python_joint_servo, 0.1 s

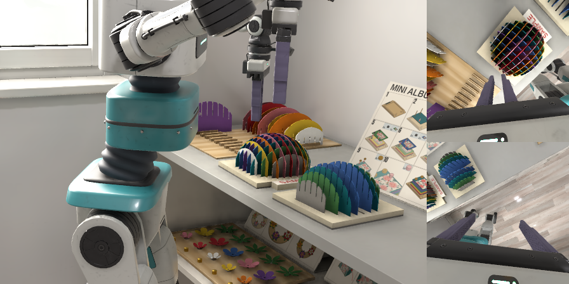R joints 117 52 -85 122 119 -103 74, 329 -200 325, 0 0 -100, 0 -100 0, 128. L joints 81 103 -84 136 89 -86 27, 264 402 143, 1 0 -100, -11 -99 0, 21. Torso joints 386. Base. Camera 334 -1607 573, -9 96 -25, 99 11 4
right.servo_j([2.045, 0.911, -1.476, 2.127, 2.078, -1.800, 1.290])
right.gripper.move(0.128)
left.servo_j([1.409, 1.805, -1.466, 2.372, 1.556, -1.496, 0.463])
left.gripper.move(0.021)
torso.move(0.386)
base.move(0.000, 0.000, 0.000)

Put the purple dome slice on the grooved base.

right.servo_j([2.044, 0.911, -1.476, 2.127, 2.076, -1.800, 1.291])
left.servo_j([1.463, 1.970, -1.532, 2.330, 1.558, -1.487, 0.377])
